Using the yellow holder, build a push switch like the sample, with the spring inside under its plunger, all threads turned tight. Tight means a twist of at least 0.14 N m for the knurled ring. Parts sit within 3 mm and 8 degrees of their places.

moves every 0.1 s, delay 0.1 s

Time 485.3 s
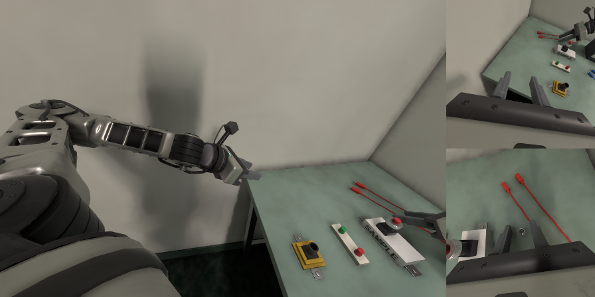C535 R637610315484574565597500524037e609566218 L522576330576557532538500408040e409535320

R500500500500501500470
hold
hold
hold
hold
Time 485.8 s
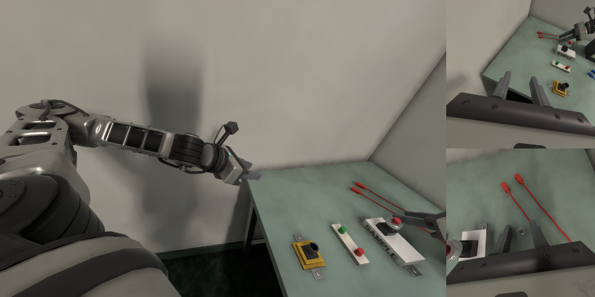C535 R637610315484574565597500523037e609566218 L522576330576557532538500408040e409535320

hold
R500498500
R500490500
R499480500
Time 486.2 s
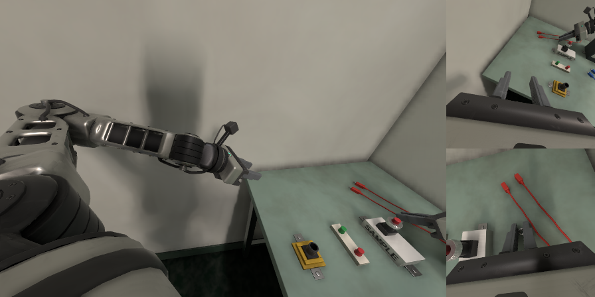C535 R637609315484574565597500523012e609566218 L522576330576557532538500408040e409535320

R496469500
R492462501
R482460503500502500500
R472462505500503500500
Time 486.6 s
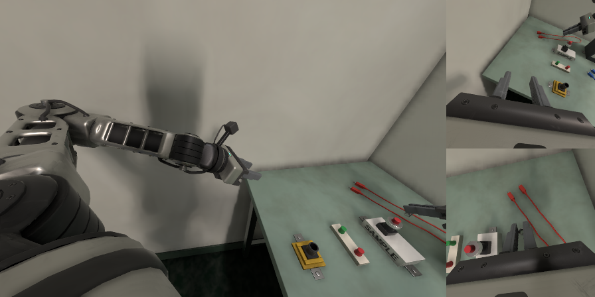C535 R636597316485574565597500523012e611562216 L522576330576557532538500408040e409535320

R467463505500503500500
R467464505500503501500
R470467505500502501500
R474472505500502500500e500495507
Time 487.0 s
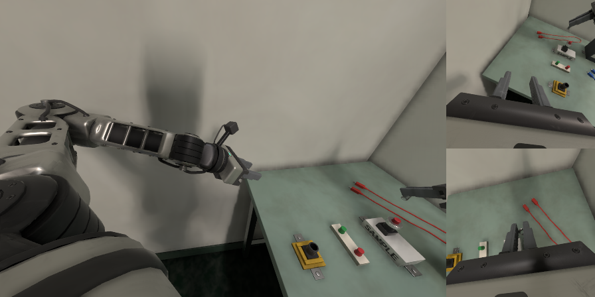C535 R622581318488574566598500518012e614558213 L522576330576557532538500408040e409535320

R480479503500502500500
R487486502
R494492501
R498498501
